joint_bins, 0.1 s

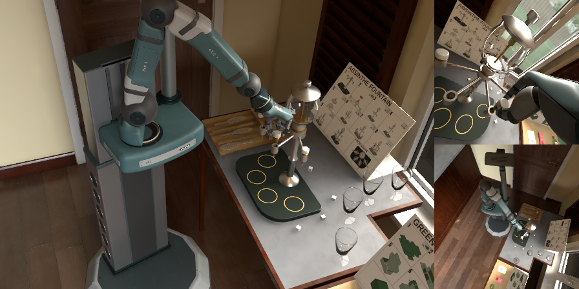R joints -58 6 134 3 0, 283 386 328, 0 0 -100, 53 85 0, 10, tips 15 30 124, 15 64 125, 7 44 63. Torso joints 706. Base. Camera 1185 -515 1415, -60 43 -67, 56 83 4

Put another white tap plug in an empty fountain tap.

128 130 129 125 129 0 128 128 128 128 128 128 128 128 128 128 128 128 128
